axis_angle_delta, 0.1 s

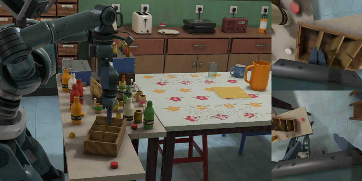R 306 -371 428, 0 0 -100, 0 -100 0, 110. L 394 52 80, 0 0 -100, -32 -95 0, 4. Base. Camera 157 -1558 838, 20 91 -35, 98 -20 5

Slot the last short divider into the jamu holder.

right position: 0.0 0.0 0.0
left position: 0.0 0.0 -1.2; rotation: -0.62 -0.68 0.40 0.2; gripper: 0.0
base: 0.0 0.0 0.0
